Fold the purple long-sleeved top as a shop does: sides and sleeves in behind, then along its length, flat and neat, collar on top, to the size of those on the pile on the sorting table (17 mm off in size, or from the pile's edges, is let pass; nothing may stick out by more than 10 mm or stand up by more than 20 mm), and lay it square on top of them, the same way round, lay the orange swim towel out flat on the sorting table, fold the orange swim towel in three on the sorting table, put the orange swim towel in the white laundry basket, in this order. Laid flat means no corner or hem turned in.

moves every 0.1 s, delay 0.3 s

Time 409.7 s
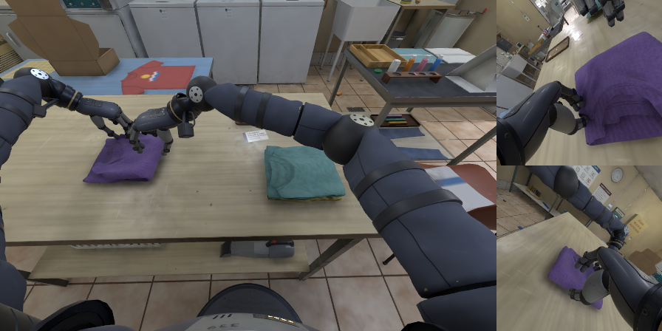C550 R437588342466594498406466496041t515519624i524575626m506575625r490540566l478539559e549557317 L394603375505600500405505470016t515469624i524437625m506438625r490460566l478461559e383559295 E503550

L502500501t500495500i500506500m500505500
Lt500495500i500506500m500506500
Lt500495500i500506500m500506500
Lt500495500i499507499m500506500
Lt500492499m500506499
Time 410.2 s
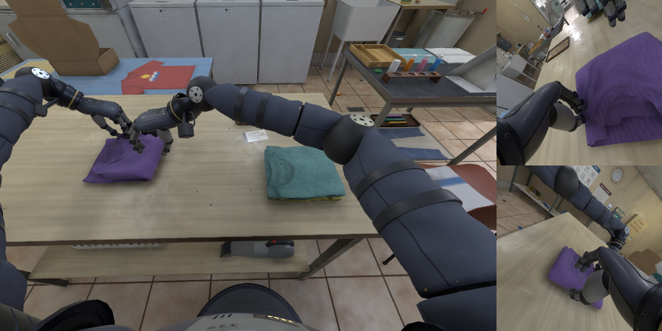C550 R437588342466594498406466496041t515519624i524575626m506575625r490540566l478539559e549557317 L394603375505600500405505470002t515463625i524446626m506446626r490460566l478461559e384559295 E503550

Lt500491497m500505497
Lt501482494i498508497m499509495r500500498l501500498
Lt502474490i496512496m499513493r500500497
Lt503472489i496512495m499513493l501499497
Lr500500497
L501500500r500500497l501500498
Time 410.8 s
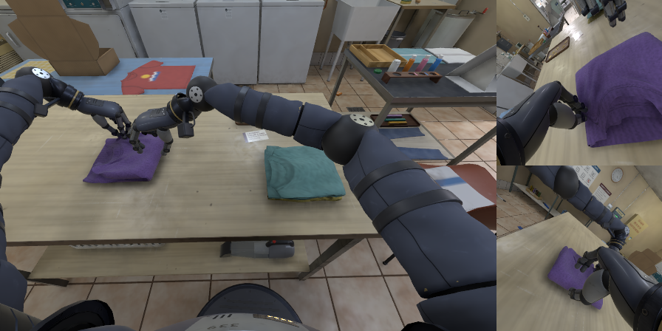C550 R437588342466594498406466496041t515519624i524575626m506575625r490540566l478539559e549557317 L394603375505600500405505470000t515463626i525450625m506449627r490460565l479461558e384559295 E503550

Lr500500497l500500498
Lr500500497l500500498
Ll500500498
L500498500r500499497l500499498
L499495500501500499500l500499498
L499492500501500498500
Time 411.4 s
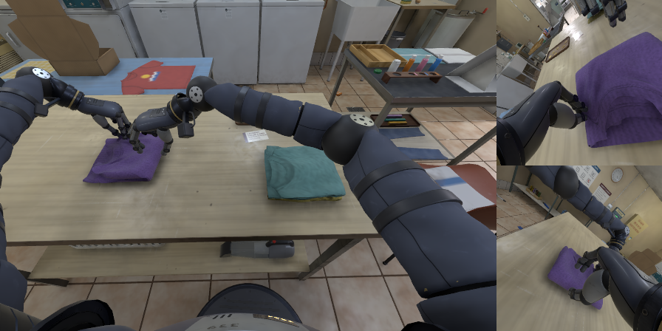C550 R437588342466594498406466496041t515519624i524575626m506575625r490540566l478539559e549557317 L394603375505600500405505470000t516463626i525450626m509449627r490460561l479460555e384559295 E503550

L499490499500501497500r499499499l500499499
L498490500500501497500l500499499
L497490500500500497500r500499499
L497490499500500497500r500499499
L495490499500500497500
